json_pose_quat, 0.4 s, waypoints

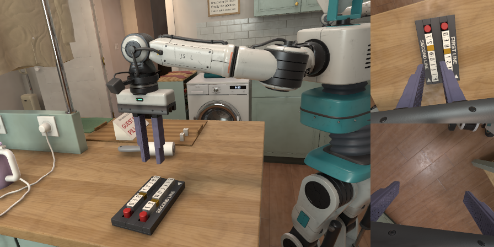R 373 -343 173, 0 0 -100, 0 100 0, 128. L 38 734 147, -1 1 -100, 77 64 0, 30. Base. Camera -518 904 433, 85 -41 -34, -46 -89 -8
{"right": {"position": [0.373, -0.343, 0.173], "rotation": [0.001, 0.000, -1.000, 0.000], "gripper": 0.128}, "left": {"position": [0.038, 0.734, 0.147], "rotation": [0.006, -0.425, -0.905, -0.005], "gripper": 0.030}, "base": [0.000, 0.000, 0.000]}

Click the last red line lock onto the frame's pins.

{"right": {"position": [0.374, -0.343, 0.174]}, "left": {"position": [0.042, 0.719, 0.160], "rotation": [0.000, -0.425, -0.905, -0.001]}}
